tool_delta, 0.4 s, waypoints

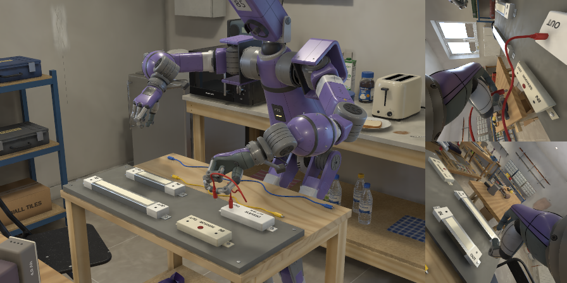R -232 499 1700, -23 97 -9, -39 -18 -90, 12, tips 17 28 106, 17 66 108, 7 43 74, -10 40 66. L -10 549 1280, -50 58 -64, 81 4 -59, 1, tips 18 -34 106, 19 -56 108, 6 -45 63, -11 -43 56. Base. Camera 689, 0 31 95, 100 1 0

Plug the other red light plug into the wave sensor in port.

R500500500500500500501t500500500i500500500m500500500r500500500 L487525525501485508499t500494498i500505498m500501501r500500500 B500500500
